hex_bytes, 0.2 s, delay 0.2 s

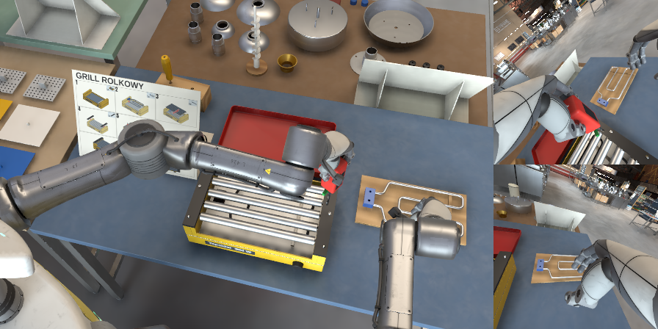R 356 1030 490, -19 97 18, 68 0 73, 49, tips 13 18 134, 25 83 135, 6 84 135, -11 84 131. L 172 952 596, 1 100 1, -69 1 -73, 36, tips 14 -24 134, 26 -76 135, 7 -76 136, -11 -47 60. Base. Camera 1280, -3 84 54, 100 4 0

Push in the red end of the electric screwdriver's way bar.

80080080080080080085F8008008008008008008008008008008008008648198117DB817837CC880080080080080080080980C7F5800800800800800800
